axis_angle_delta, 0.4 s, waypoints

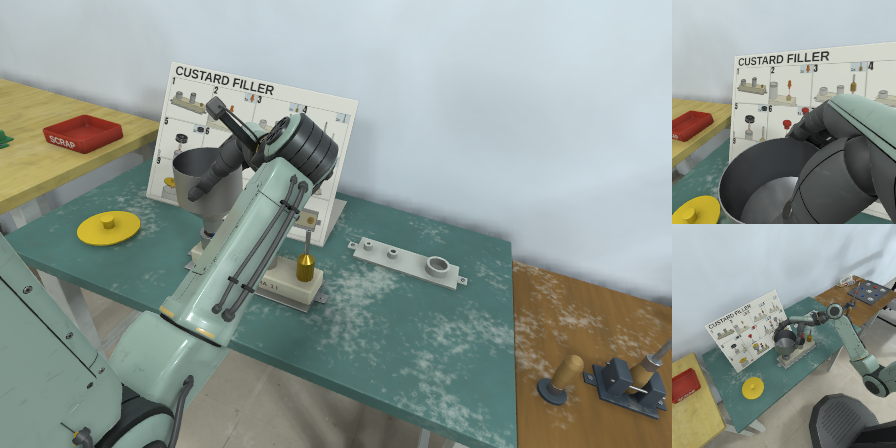R 537 166 212, -9 72 -68, 97 21 9, 107, tips 18 -5 150, 26 124 149, 5 120 151, -16 120 146. Camera 56 -210 545, 78 23 -58, 36 -93 11

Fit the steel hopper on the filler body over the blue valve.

position: 0.0 -0.1 -0.9; gripper: 9.3; thumb: 0.2 3.0 0.3; index: -0.1 -2.1 0.4; middle: 0.1 -1.2 0.0; ring: 0.0 0.0 0.0
